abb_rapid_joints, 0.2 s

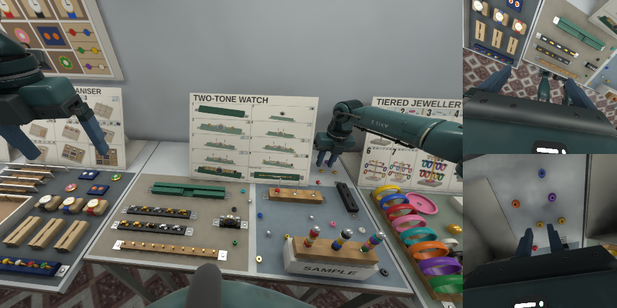R joints 85 49 -97 62 -88 79 25, 557 -405 43, 0 0 -100, -20 -98 0, 29. L joints 114 57 -88 108 -71 106 -126, 403 259 289, 1 0 -100, 0 -100 0, 110. Torso joints 316. Base. Camera 114 -9 493, 76 -9 -64, -11 -99 0
T_ROB_R: MoveAbsJ [84.9,49.2,-97.2,62.2,-87.9,78.8,24.6], vmax, fine, tool0;
T_ROB_R: g_MoveTo 29.3;
T_ROB_L: MoveAbsJ [113.9,57.2,-88.1,108.3,-70.8,106.4,-126.0], vmax, fine, tool0;
T_ROB_L: g_MoveTo 110.0;
Set_torso [315.7];
Set_base [0.0,0.0,0.0];

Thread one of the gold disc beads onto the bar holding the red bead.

T_ROB_R: MoveAbsJ [82.9,48.4,-97.6,61.1,-88.5,76.8,24.5], vmax, fine, tool0;
Set_base [-0.2,0.1,0.0];
